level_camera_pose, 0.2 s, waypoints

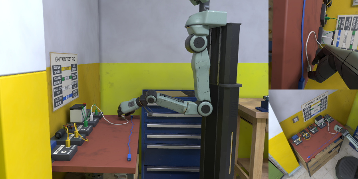R -76 387 1496, -33 58 75, -91 0 -40, 13, tips 19 34 149, 20 80 150, 8 52 89, -13 48 79. Base. Camera 413, 0 14 99, 100 0 0
R481597624467558575409500460013t500500500i500500500m500500500r500500500 B500500500

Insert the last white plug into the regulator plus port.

R481599624467558575409500459013t500501500i500499500
